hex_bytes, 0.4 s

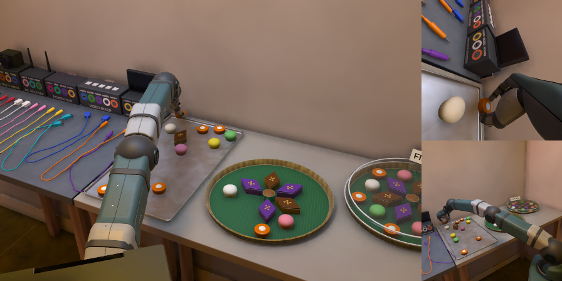R -130 798 1435, 37 89 26, -35 -12 93, 19, tips 15 23 125, 15 70 125, 7 44 69. Base. Camera 849, -2 54 84, 100 3 0

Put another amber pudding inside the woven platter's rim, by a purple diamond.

6184D97888677DC8DCF6B7FF8157F8800800800800800800800800800
